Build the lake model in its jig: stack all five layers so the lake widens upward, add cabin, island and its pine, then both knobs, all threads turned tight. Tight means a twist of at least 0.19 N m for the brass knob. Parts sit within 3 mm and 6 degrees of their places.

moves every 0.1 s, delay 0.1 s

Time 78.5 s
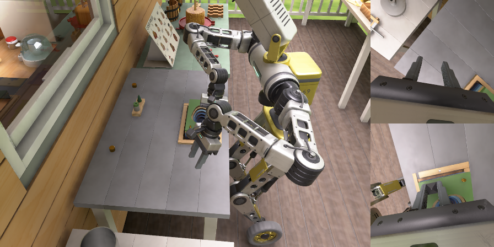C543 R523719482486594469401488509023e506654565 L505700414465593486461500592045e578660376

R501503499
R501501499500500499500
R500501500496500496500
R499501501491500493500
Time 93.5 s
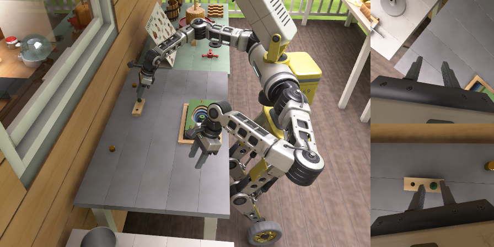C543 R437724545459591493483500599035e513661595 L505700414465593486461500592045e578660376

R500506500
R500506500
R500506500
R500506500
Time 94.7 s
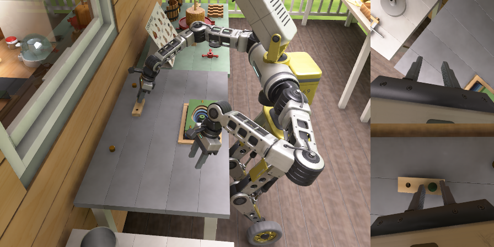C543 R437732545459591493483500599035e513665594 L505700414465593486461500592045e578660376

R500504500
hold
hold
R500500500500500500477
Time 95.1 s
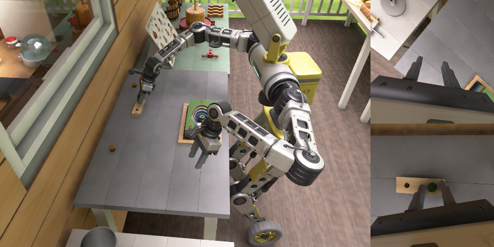C543 R437733545459591493483500599035e513666594 L505700414465593486461500592045e578660376

hold
hold
hold
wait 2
R501490500
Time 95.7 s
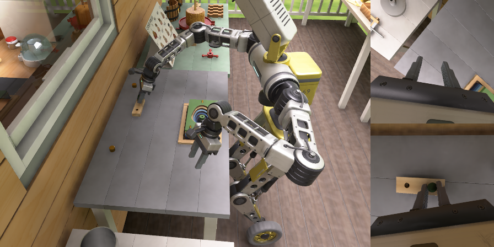C543 R437733545459591493483500599021e513666594 L505700414465593486461500592045e578660376

R502479499
R509467495
R519463490
R531466484
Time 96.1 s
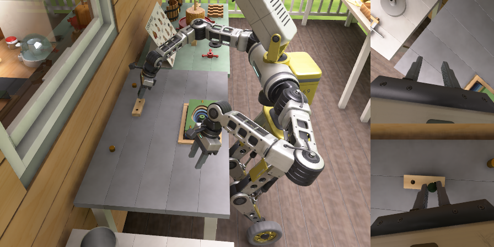C543 R439725544459591493483500599021e514662596 L505700414465593486461500592045e578660376

R540475479e507482508
R545483476e506484506
R547489475e504488503
R548494475
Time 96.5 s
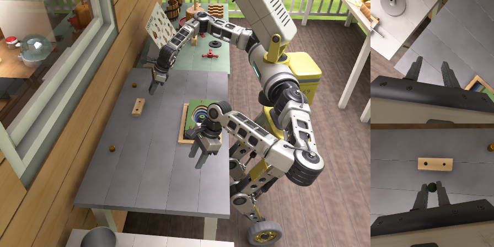C543 R455713536459591493483500599021e517655599 L505700414465593486461500592045e578661376

R548497475
R547499474
R547500474
R546501476e493492485
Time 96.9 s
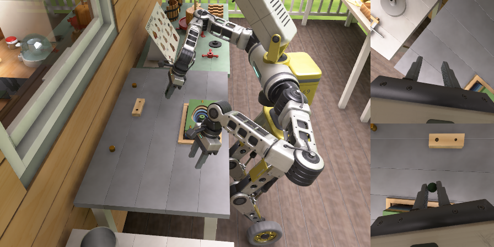C543 R477711524459591493483500599021e516652598 L505700414465593486461500592045e578661376

R544501477
R541502478
R539502479
R537503480
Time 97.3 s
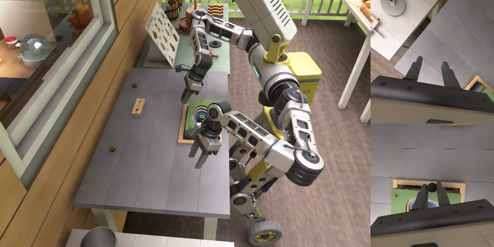C543 R496712515459591493483500599021e513649590 L505700414465593486461500592045e578661376

R536504481
R533506483
R528508485e493499471
R520511489
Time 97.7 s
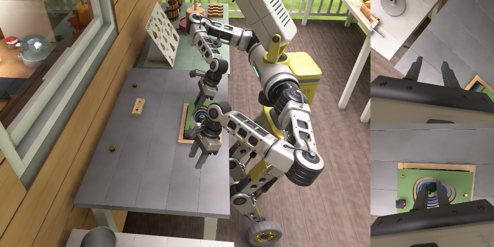C543 R511714507459591493483500599021e509649579 L505700414465593486461500592045e578661376

R511513493
R505509498
hold
hold
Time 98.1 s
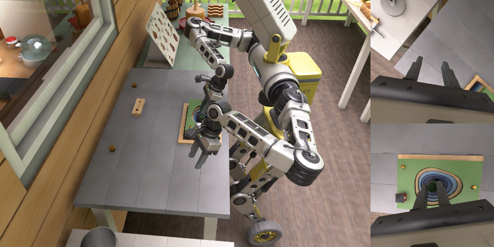C543 R515718505459591493483500599021e507650572 L505700414465593486461500592045e578660376

R500500500
R500501500
R500505500
R500508500
R500508500
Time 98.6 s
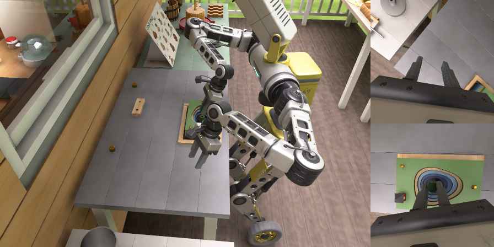C543 R515719505459591493483500599021e507651572 L505700414465593486461500592045e578660376

R500507500
R500507500
R499507500
R500506500
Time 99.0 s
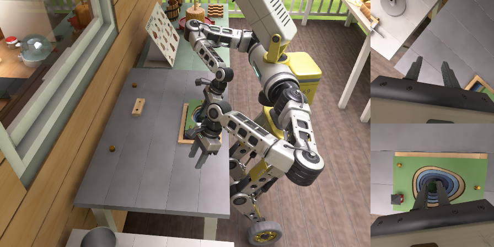C543 R515722505459591493483500599021e507653571 L505700414465593486461500592045e578660376

R500505500
R500503500
hold
hold
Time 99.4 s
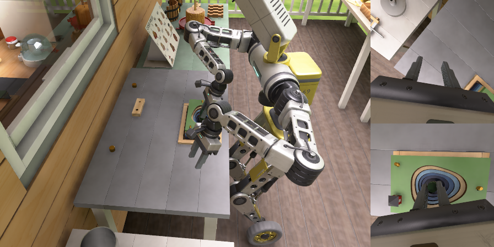C543 R515724505459591493483500599021e506654571 L505700414465593486461500592045e578660376

R500500500500500500511
hold
hold
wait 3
R500494500
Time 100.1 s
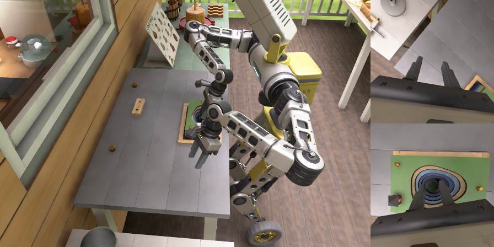C543 R515724505459591493483500599032e506654571 L505700414465593486461500592045e578660376

R500484500
R497473502
R492465507
R483470516500500500508e511482529
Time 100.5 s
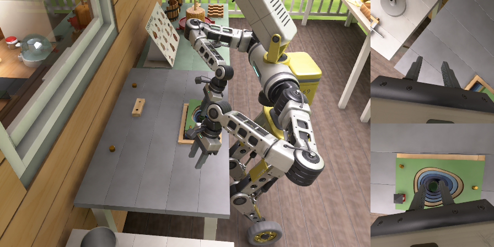C543 R515720505459591493483500599032e507651572 L505700414465593486461500592045e578660376

R470484527e514493544
R461496535500501500500e517503549
R459501538
R459502538
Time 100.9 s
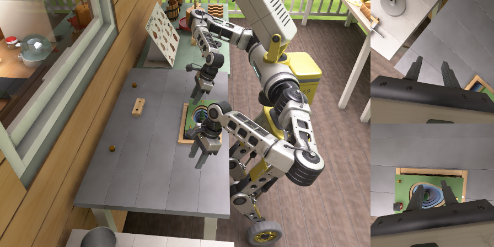C543 R505709513459591493483500599040e513647589 L505700414465593486461500592045e579660376

R459504538
R459505537
R459504537
R459504537500501500500e516506521
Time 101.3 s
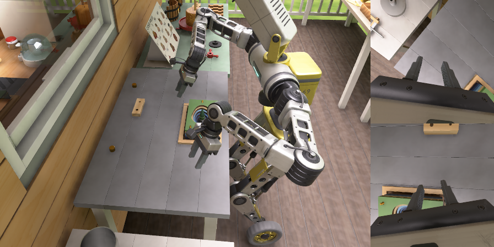C543 R485711531459591493484500599040e521652605 L505700414465593486461500592045e579660376

R460505538e513504515
R460505537
R461506536
R461506535
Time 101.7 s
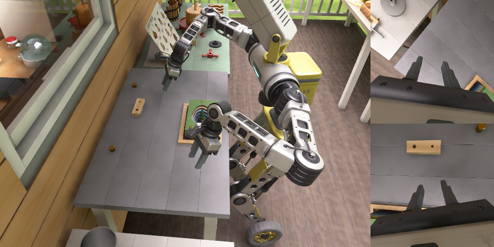C543 R468713547460591493485500599040e526655612 L505700414465593486461500592045e579661376

R462506535500501501500
R463506534
R464507533
R465508531
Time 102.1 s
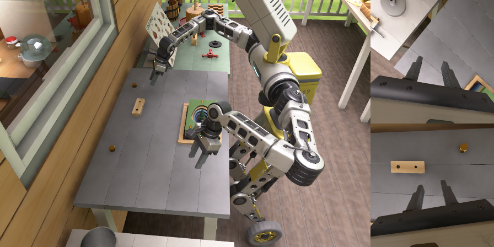C543 R451716562459591494485500599040e527658613 L505700414465593486461500592045e578661376

R466509530
R467511529
R469513528
R472515526
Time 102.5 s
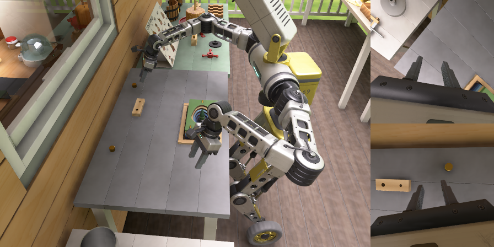C543 R437720574459591494485500599040e523661610 L505700414465593486461500592045e578661376

R474518523500501501500
R481521517
R490522509
R496516503
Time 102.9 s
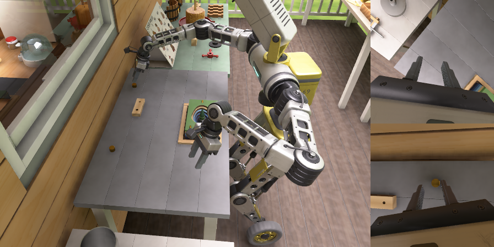C543 R426728584459591494486501599040e518667603 L505700414465593486461500592045e578661376

R499508500
hold
hold
hold
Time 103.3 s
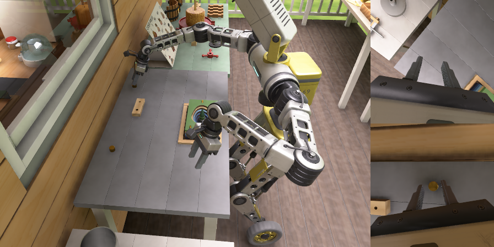C543 R425732585459591494486500599040e517669602 L505700414465593486461500592045e578661376

R500501500500503500500
R499503500500507500500
R499505500500509500500
R500506501501507500500
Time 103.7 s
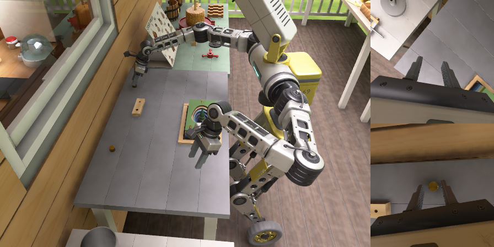C543 R425733585458591497493500600040e517669602 L505700414465593486461500592045e578661376

R501506500
R500506500
R500506500
R500506500
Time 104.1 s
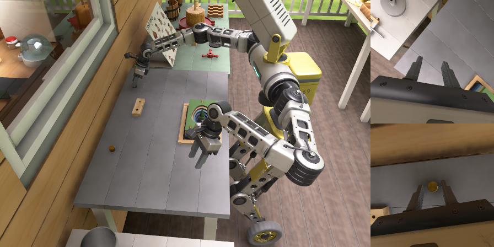C543 R425735585458591499497499600040e517670601 L505700414465593486461500592045e578661376

R500506500
R500505500
R500503499
hold
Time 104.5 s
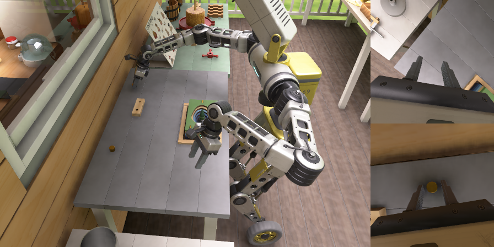C543 R425738585458591499497500600040e516671600 L505700414465593486461500592045e578661376

hold
R500500500500500500460
hold
hold
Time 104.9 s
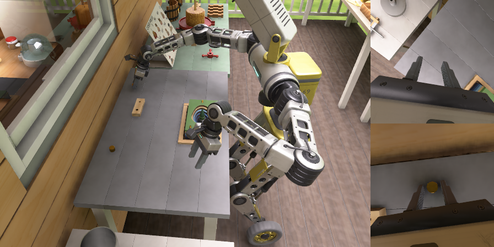C543 R425738585458591499497499600038e516671600 L505700414465593486461500592045e578661376

hold
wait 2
R500490500e500490501
R501478499e502485504
R506464496500497500500
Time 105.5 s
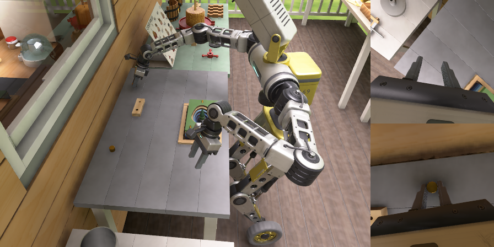C543 R425735585458591499497500600024e516670600 L505700414465593486461500592045e578661376

R513457492500493499500
R521456487499488500500
R529460481499484500500
R537468476500480499500
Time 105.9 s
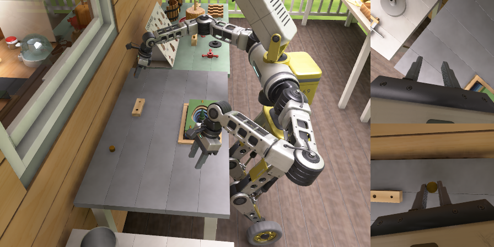C543 R432718581459591493484500599024e521662607 L505700414465593486461500592045e578660376

R541475472500478499500
R545482471500476500500
R547487470500475500500
R547491469500474499500
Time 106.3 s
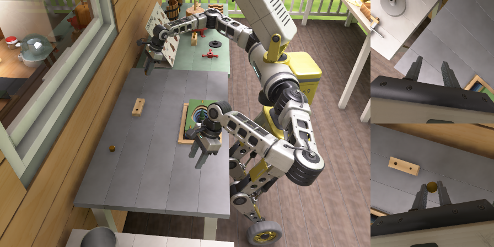C543 R447709571462591483458499591024e530658616 L505700414465593486461500592045e579660376

R548495469500474499500
R548497469500474499500e516499511
R548499470499474499500e512500508
R547500470499475499500e509502506
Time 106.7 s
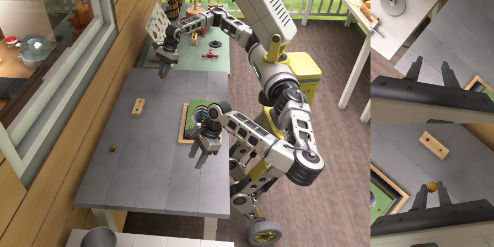C543 R467706558471591471427499569024e538658622 L505700414465593486461500592045e578661376

R546501471500476499500e507500505
R544502473500477500500
R542502474500478500500
R541502476499478499500
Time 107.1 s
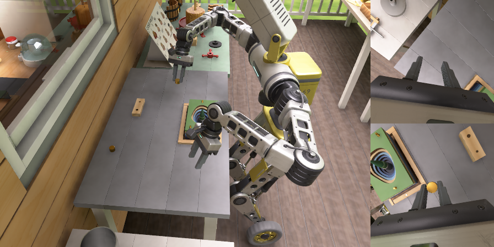C543 R489706545484591462407499536024e541658624 L505700414465593486461500592045e578660376

R539502477500479499500
R537503478500481499500
R535504479500482500500
R532505481499483500500
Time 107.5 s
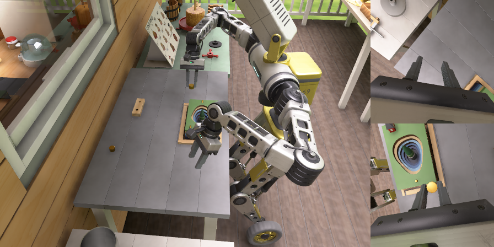C543 R505707536497591459400499507024e540659623 L505700414465593486461500592045e578660376

R528507484499485500500
R520510488500489499500e492500495
R512512493500494499500e494500495
R505508497
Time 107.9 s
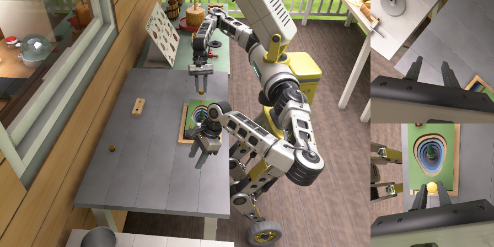C543 R516711530505591459401500487024e536659621 L505700414465593486461500592045e578660376

R502503499500499500500
hold
hold
R500507500
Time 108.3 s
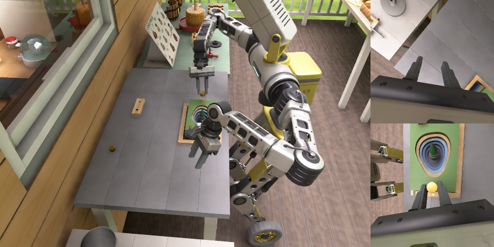C543 R517712529506591459401500486024e536659621 L505700414465593486461500592045e578660376

R500514500
R500518500
R500517500
R500513501
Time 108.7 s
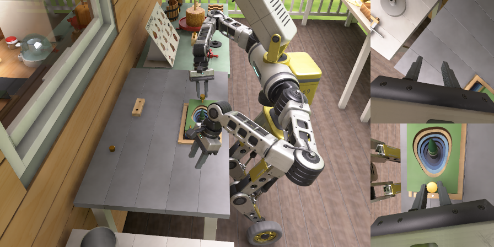C543 R517718529506591459401500486024e535661621 L505700414465593486461500592045e578660376

R500507500
R500505500
R500505500
R500504500
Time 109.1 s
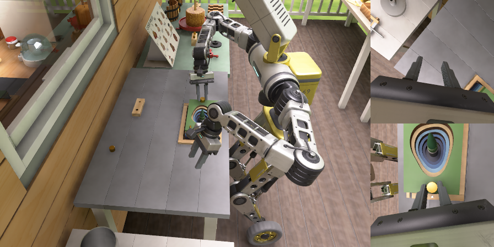C543 R517721529506591459401500486024e535663620 L505700414465593486461500592045e578660376

hold
hold
R500501500500500500510
R500500500500500500508
hold
